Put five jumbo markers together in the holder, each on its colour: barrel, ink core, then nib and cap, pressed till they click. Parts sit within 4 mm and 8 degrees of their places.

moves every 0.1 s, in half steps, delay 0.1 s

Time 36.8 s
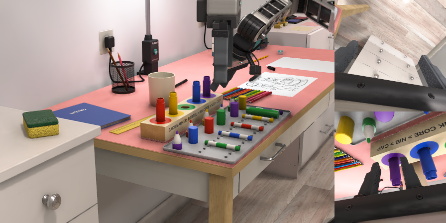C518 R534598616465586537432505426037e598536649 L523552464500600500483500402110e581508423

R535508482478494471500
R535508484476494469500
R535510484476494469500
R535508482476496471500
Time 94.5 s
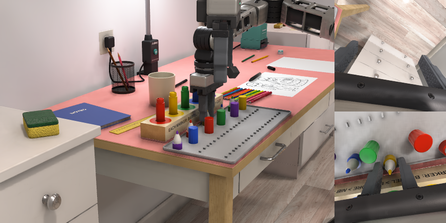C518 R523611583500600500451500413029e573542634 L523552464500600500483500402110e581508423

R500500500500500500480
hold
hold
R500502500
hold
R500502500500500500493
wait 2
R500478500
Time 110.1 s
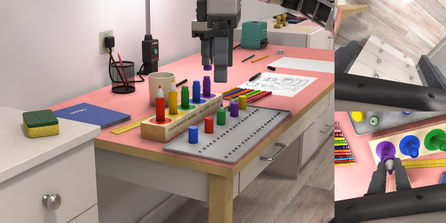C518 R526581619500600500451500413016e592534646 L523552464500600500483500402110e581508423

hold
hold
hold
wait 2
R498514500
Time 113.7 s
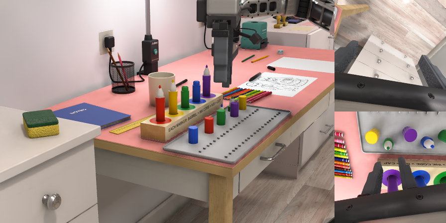C518 R541598616499600500477500403029e602542653 L523552464500600500483500402110e581508423

R516520495500490498500
hold
hold
hold
R500526500e502500502
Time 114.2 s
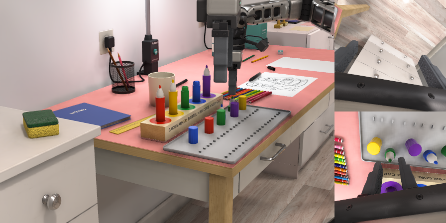C518 R544602615500600500483500401029e605544654 L523552464500600500483500402110e581508423

R502548500
R502550500
R500536500
R500518500
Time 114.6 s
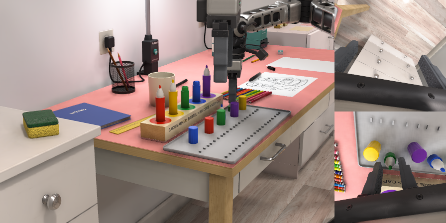C518 R544609615500600500483500401029e604545654 L523552464500600500483500402110e581508423

R500506500
hold
R500500500500500500481
hold
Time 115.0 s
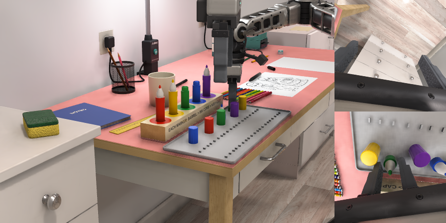C518 R544612615500600500483500401029e604546654 L523552464500600500483500402110e581508423

R500500500
hold
R500500500500500500493
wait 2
R496478498
R488454493
R467442478
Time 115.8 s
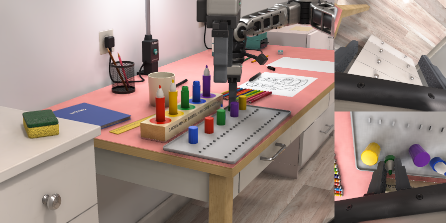C518 R544610615500600500483500401016e604546654 L523552464500600500483500402110e581508423

R444442463
R431444454e430462460
R429444452e431462454
R429444452e435464449
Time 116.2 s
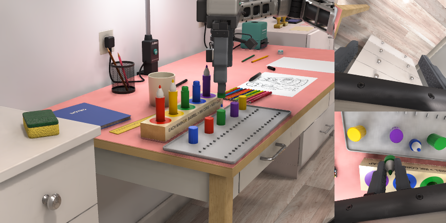C518 R534598608501600500483500401016e593540648 L523552464500600500483500402110e581508423

R429444454
R429444454
R431450456
R440470467
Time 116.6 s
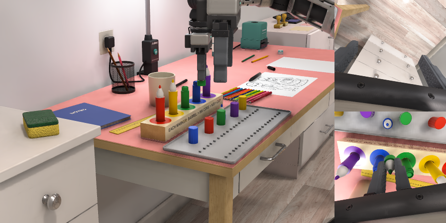C518 R521587599501600500483500401016e579533636 L523552464500600500483500402110e581508423

R453492483
R474504493
hold
hold
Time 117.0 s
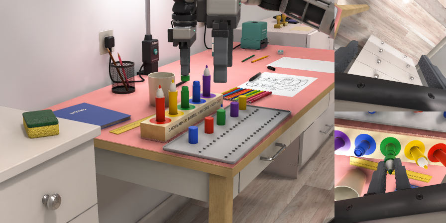C518 R509582593501600500483500401016e572532628 L523552464500600500483500402110e581508423

hold
R500514502
R500526500498500498500
R500524500
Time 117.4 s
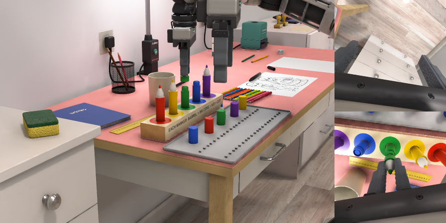C518 R509583593500600500483500401016e572532628 L523552464500600500483500402110e581508423

R500514500
R500510500
R500512500
R500508500
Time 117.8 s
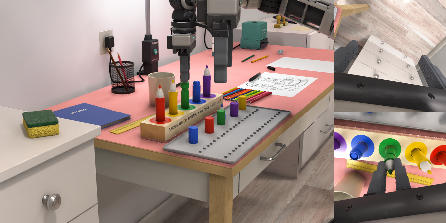C518 R509587593501600499483499401016e571534628 L523552464500600500483500402110e581508423

hold
hold
R500518500
R500536500
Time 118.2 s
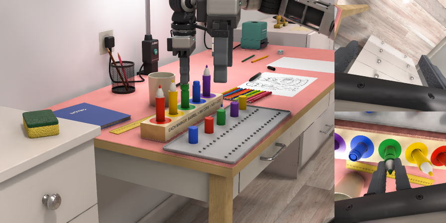C518 R509588593501600499483499401016e571535628 L523552464500600500483500402110e581508423

R500540502
R500550502
R500550502
hold
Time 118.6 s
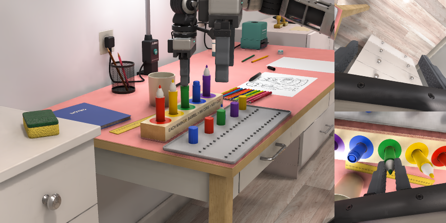C518 R509589593500600499483499401016e571536629 L523551464500600500482500402110e581508423

hold
hold
R500526502500500496504
R500506502500500496513
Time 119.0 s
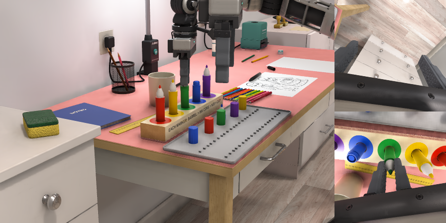C518 R509589593499600499483499401016e571536629 L523552464500600500483500402110e581508423

R500500502
R504486500
R522490497
R542494494e525488525
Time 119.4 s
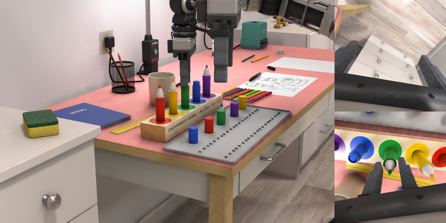C518 R509589593501600500483500401029e571536629 L523552464500600500483500402110e581508423

R562508497e538488536
R574528502
R577546508500500500500
R573552512
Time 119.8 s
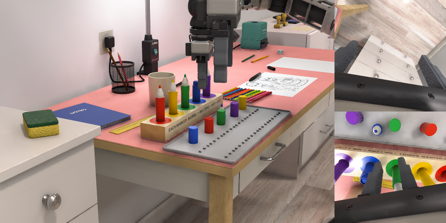C518 R523592593501600500483500401029e578534636 L523552464500600500483500402110e581508423

R559548511500500500500
R542536508
R524520503
hold
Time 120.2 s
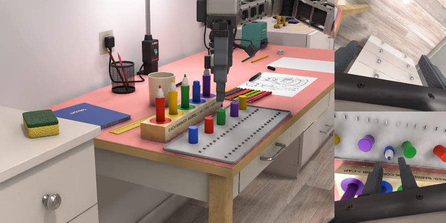C518 R534601595500600500483500401029e586538644 L523552464500600500483500402110e581508423

hold
hold
hold
R498526502
R498548502
